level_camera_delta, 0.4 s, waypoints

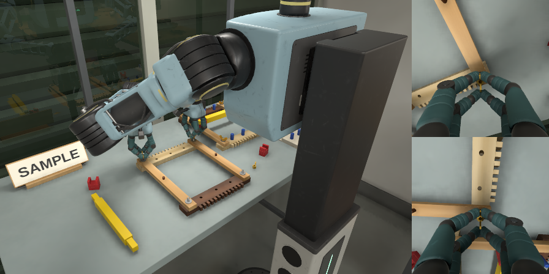R -41 578 1019, 0 100 1, -68 -1 74, 0, tips 19 -7 130, 19 7 130, -19 5 130, -19 -5 130. L -217 580 884, 0 100 0, -97 0 -26, 0, tips 18 6 130, 19 -8 130, -19 -4 130, -19 6 130. Base. Camera 641, 0 50 86, 100 -1 0

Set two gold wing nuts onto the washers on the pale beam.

R501506500499500501500t500510495i501483491m500485492r500516491 L500506500501500499500t500487493i500521488m500520488r500481489 B500500500
